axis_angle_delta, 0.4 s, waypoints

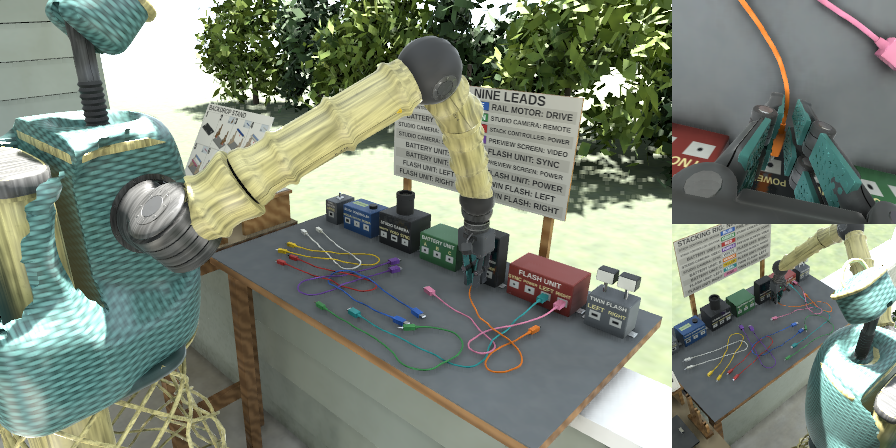R 808 -392 49, 9 0 -100, 5 100 0, 12. Base. Camera -338 -1051 739, 64 67 -38, 71 -70 -2

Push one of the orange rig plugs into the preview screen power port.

position: 0.9 0.0 0.1; rotation: 0.26 -0.95 -0.17 0.1; gripper: 0.0
base: 0.0 0.0 0.0
